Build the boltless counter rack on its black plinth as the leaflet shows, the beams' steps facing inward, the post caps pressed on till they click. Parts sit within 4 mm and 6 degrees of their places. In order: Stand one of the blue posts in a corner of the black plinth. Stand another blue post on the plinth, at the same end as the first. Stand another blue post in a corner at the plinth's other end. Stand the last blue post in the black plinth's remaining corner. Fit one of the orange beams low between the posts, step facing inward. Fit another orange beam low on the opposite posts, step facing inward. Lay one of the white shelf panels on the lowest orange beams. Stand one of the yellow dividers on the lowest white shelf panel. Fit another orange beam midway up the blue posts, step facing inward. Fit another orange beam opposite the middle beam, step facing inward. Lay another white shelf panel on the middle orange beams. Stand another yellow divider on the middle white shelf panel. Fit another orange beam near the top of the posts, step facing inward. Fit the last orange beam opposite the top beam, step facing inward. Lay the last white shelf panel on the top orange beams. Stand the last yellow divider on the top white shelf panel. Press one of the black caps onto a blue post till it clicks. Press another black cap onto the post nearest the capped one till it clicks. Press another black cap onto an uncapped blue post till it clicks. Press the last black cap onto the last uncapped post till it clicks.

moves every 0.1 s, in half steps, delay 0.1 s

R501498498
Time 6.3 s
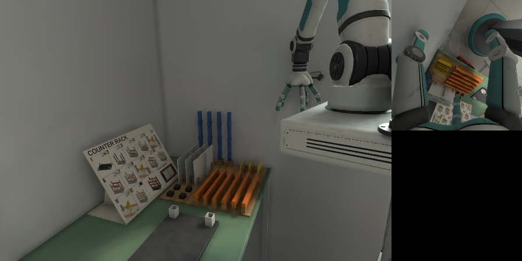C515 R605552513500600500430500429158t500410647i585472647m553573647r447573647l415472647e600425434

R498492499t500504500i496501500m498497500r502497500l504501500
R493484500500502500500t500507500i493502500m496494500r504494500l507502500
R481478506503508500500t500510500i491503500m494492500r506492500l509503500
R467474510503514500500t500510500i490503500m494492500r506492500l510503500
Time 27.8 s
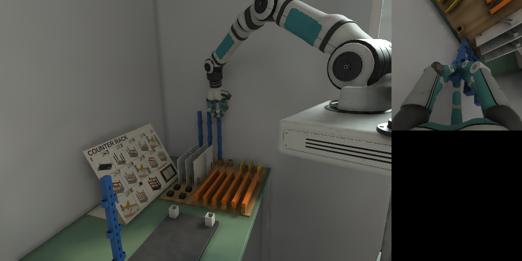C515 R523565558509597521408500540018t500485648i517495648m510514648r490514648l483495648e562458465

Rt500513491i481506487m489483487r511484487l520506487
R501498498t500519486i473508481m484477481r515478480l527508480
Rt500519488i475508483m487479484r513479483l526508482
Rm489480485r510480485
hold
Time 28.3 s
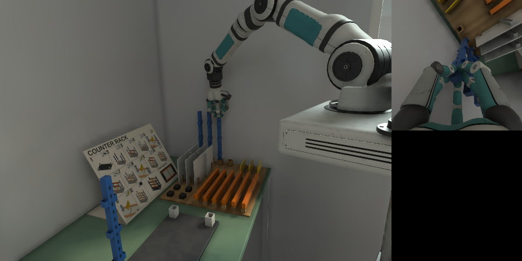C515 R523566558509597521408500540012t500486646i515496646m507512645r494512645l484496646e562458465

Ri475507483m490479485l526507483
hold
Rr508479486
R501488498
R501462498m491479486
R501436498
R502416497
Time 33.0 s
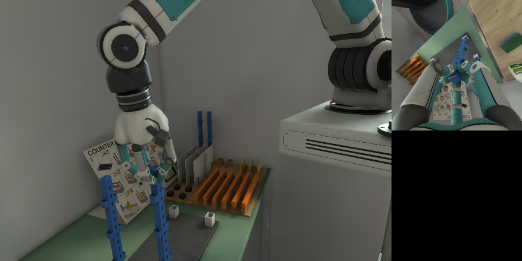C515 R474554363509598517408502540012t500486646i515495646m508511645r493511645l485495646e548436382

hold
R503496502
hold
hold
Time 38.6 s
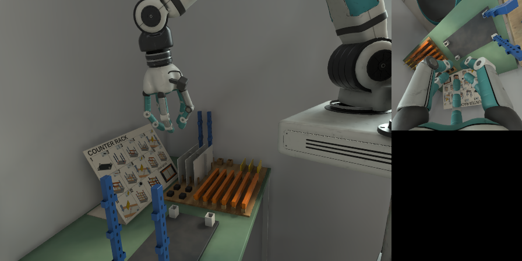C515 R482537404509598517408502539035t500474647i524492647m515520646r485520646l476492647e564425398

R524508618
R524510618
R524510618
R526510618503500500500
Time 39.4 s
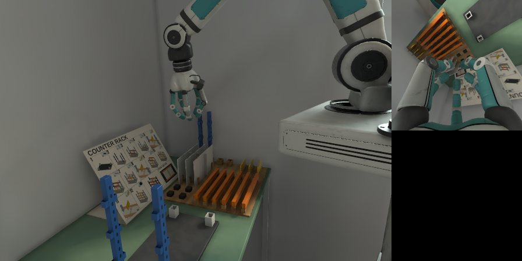C515 R492543460509598517408502539035t500474647i524492647m515520646r485520646l476492647e565426415

R524508618
R524510618
R526510618
R526510618
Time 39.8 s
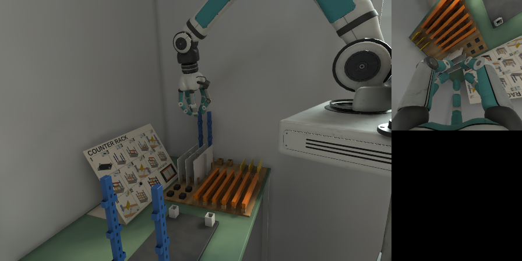C515 R497545487509598518408501539035t500474647i524492647m515520646r485520646l476492647e562430426

R525508616
R524508618503502500500
R524510618
R525510616
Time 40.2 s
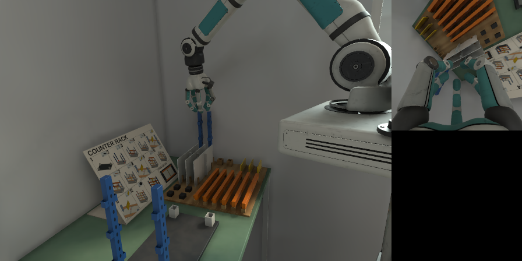C515 R502547510510598519408501540035t500474647i524492647m515520646r485520646l476492647e560435436

R525508616
R525508616
R524512614504500501500
R522514610
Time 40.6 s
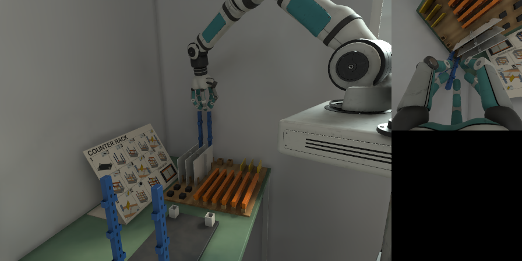C515 R507550536510598519409501540035t500474647i524492647m515520646r485520646l476492647e558445450

R522514604
R521518598
R517524578
R513526550
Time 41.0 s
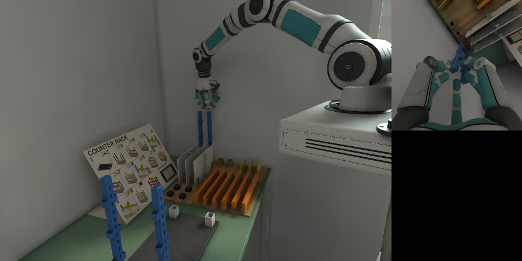C515 R511554559510598520409501541035t500474647i524492647m515520646r485520646l476492647e558459463

R506518522
hold
R501498498
hold
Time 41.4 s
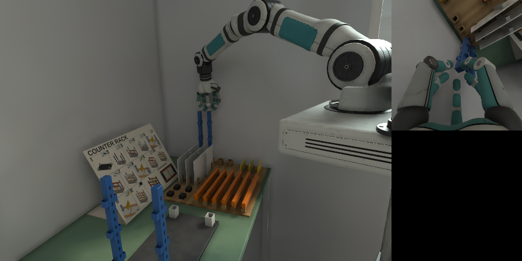C515 R512557564509597520409501540035t500474647i524492647m515520646r485520646l476492647e557466468

hold
R500512497
R498526496
R497534498502500501500
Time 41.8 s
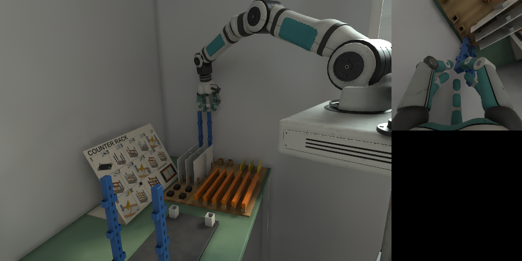C515 R512559564510597520409501540035t500474647i524492647m515520646r485520646l476492647e557467468

R497534498
R500522497
R501508498
hold
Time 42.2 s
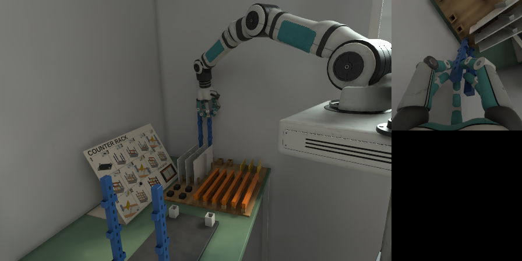C515 R511566564509597521409500540035t500474647i524492647m515520646r485520646l476492647e556470469

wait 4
R502498497
hold
hold
Rt500501500i499501500l501501500
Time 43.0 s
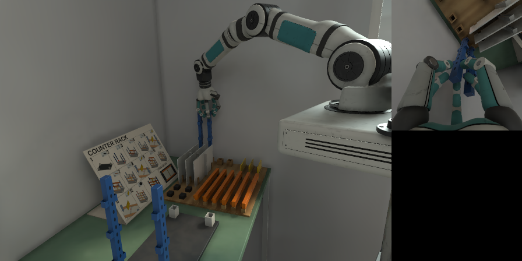C515 R511566564509597521409500540035t500474647i524492647m515520646r485520646l476492647e556470469

Rt500505500i495502500m498497500r502497500l504502500
Rt500505500r503496500l505502500
Rt500505500i495502500m498497500l505502500
Rt500505500i494502500m498496500r503496500l505502500
Rt500505500i494502500m498497500r503496500l505502500
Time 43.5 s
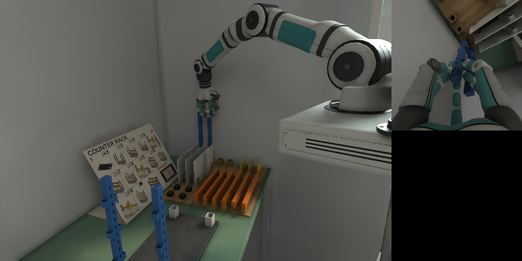C515 R511566564509597521409500540025t500481647i518494647m513517646r488516647l481494647e556470469

Rt500505500i494502500m497496500r503496500l506501500
Rt500505500i499500499m497496500r503496500l501500499
Rt500505500m497496500r500500499
Rt500503499i493502497m498497499r502496498l507502497
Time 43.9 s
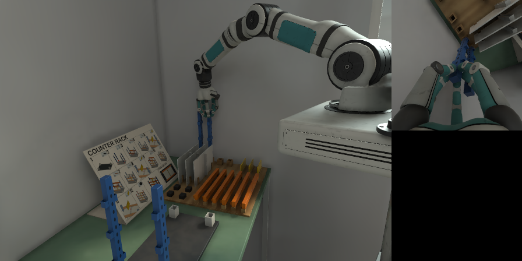C515 R511566564509597521409500540018t500485647i516495648m511515647r490514647l482494648e556470469

Rt500509494i483505491m492489492r508488492l518505491
Rt500516489i475508485m487481485r514480485l527508484
Rt500519487i472509481m485478482r515478482l530509480
Rm489480485r513479484
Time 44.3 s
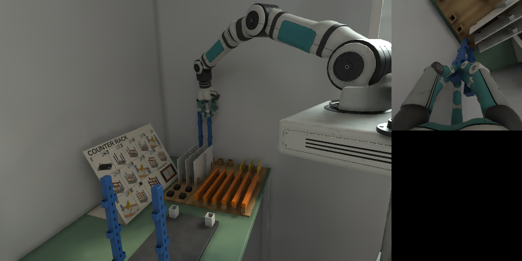C515 R511566564509597521409500540013t500487646i515496647m507513645r493513646l484495647e556470469

R501496498i472508481m490480485r511479484
Ri473508481r511478484l528507481
Rm491479485
R501494498
R504476498
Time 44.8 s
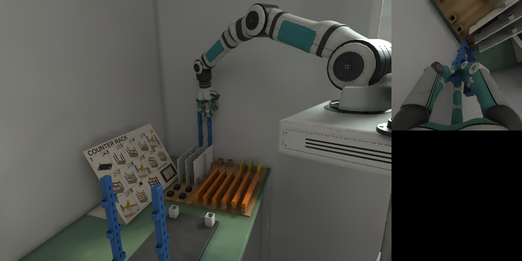C515 R511566564509597521409500540012t500487646i514496647m507513645r493513645l484496647e556470469

R504450498r510478484
R501424498
R501406498m492479485r509478484
R500396487
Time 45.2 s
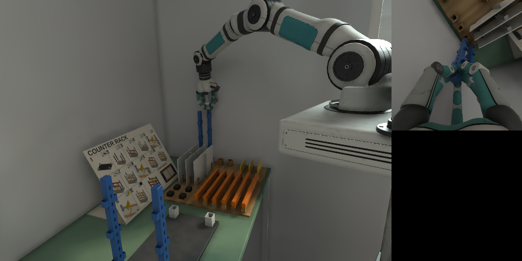C515 R511553564509597521408500540012t500487646i514496647m507513645r493512645l484496647e557466467

R495390474
R486392452i472508481m493479486r508478486l529507481
R481400433
R475412416497500500500
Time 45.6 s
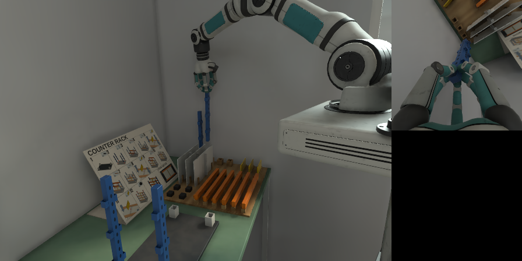C515 R509530556509597521408499540012t500486646i514496647m507512645r493512645l484495647e559455460

R471426406
R468450396
R464472388498500499500t500519487m494479486r507478486l529508480
R464494385
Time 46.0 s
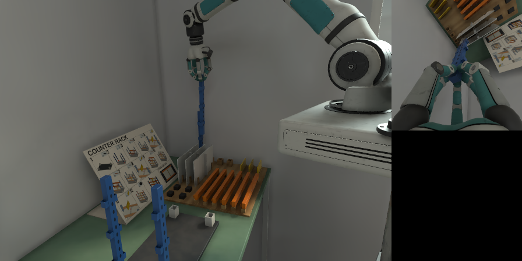C515 R500516531509598520408500540012t500486646i514496647m507512645r493512645l484495647e561438443

R464510385497500500500
R466522386
R467530387497500500500t500520487m495479487r506478486
R468536390
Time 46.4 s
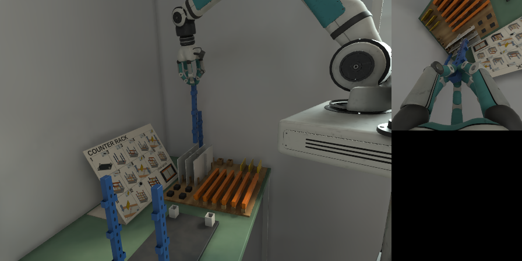C515 R492521506509598520408500540012t500486646i514495647m507512645r493512645l484495647e562432431

R466542392497500500500
R468544393m496479487r505478487
R468544393497500500500
R470546394
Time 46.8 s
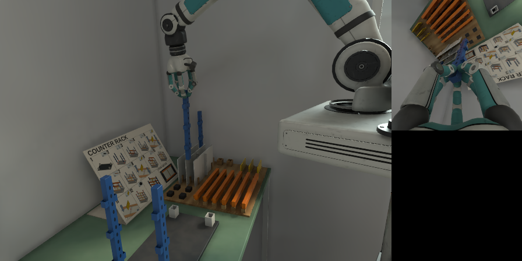C515 R485530485509598519408501540012t500486646i514495647m507512645r493512645l484495647e560431425

R470546394
R470544397497500500500
R471544403m497479487r504478487l529507480
R473546410
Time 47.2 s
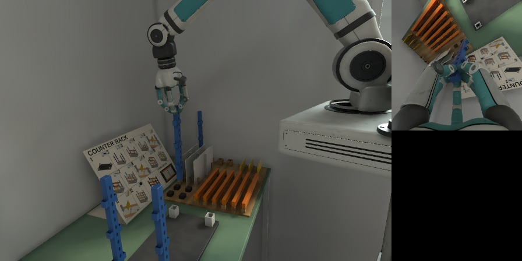C515 R477541462509598518408501540012t500486646i514495647m508512645r493512645l484495647e556431418

R475546416
R484544435497500500500m497479488r503478488
R490540457
R497524480
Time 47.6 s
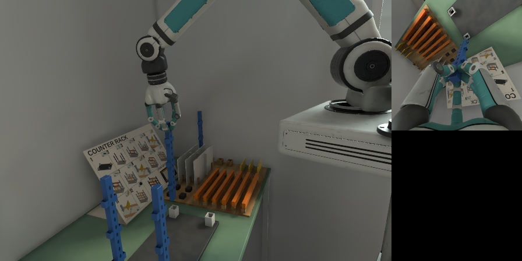C515 R471551445509598517408502540012t500486646i514495647m508512645r493512645l484495647e549434414

R502506494
Rm498479488r502478488
hold
hold
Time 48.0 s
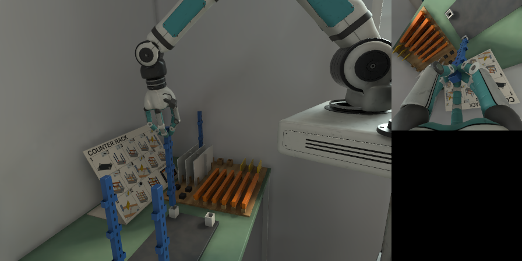C515 R471554444509598517408502540012t500486646i514495647m508512645r493512645l484495647e548435413

hold
Rm499479488r501478488
R503498502
hold
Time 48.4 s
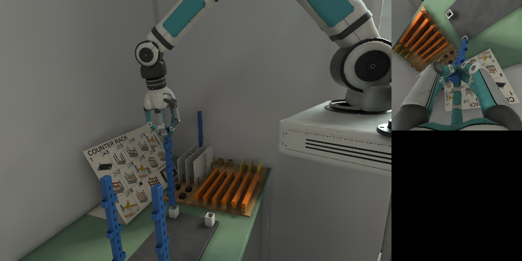C515 R471554444509598516408502540012t500486646i514495647m508512645r492511645l484495647e548435413

hold
Rt500521486m500479488
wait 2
R506502499500498500500
R507508500500496500500
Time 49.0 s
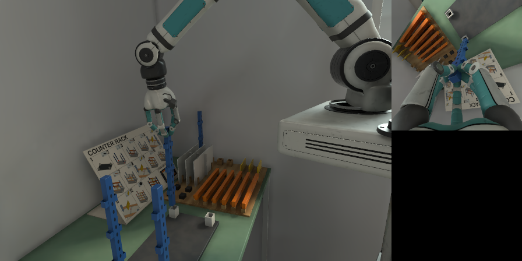C515 R471554444509598516408502540012t500486646i514495647m508512645r492511645l484495647e548435413

R507510500500496500500
R506508502
R504508501
R503508500i472508480m501479489r500479489
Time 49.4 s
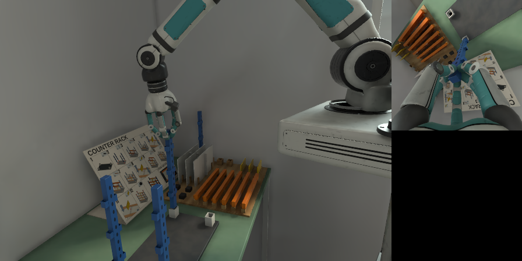C515 R472556444509598517408502538012t500486646i514495647m508512645r492511645l484495647e547436413

R503508500
R503508500
R502508501
R502508501501500498500
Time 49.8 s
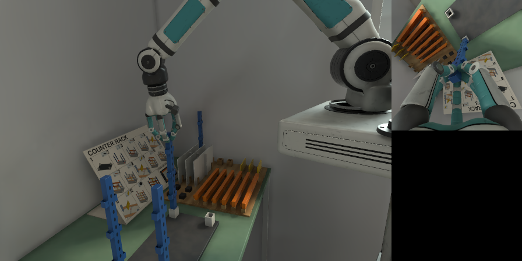C515 R472559444509598517408502538012t500486646i514495647m508512645r492511645l484495647e546437414

R500508500
R501508498
R501508498
R503508500
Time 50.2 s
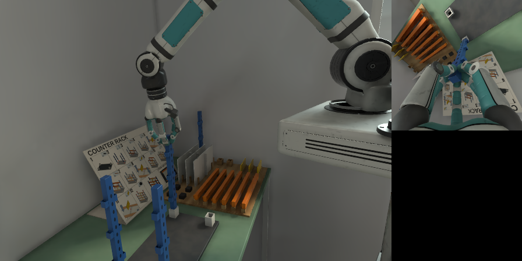C515 R471561444510598517408503538012t500486646i514495647m508512645r492511645l484495647e544438414

R502508501
R503508500l530506479
R503508500
R503508500
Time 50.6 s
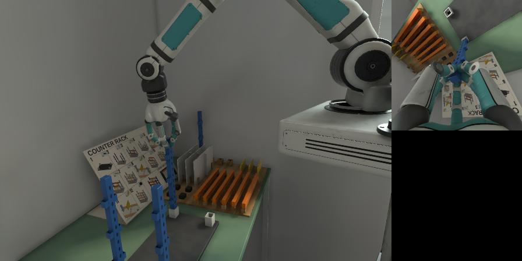C515 R471564444510598517408503538012t500486646i514495647m508512645r492511645l484495647e543439414

R504506501
R504502501t500521485m501480490
hold
R503502500
hold
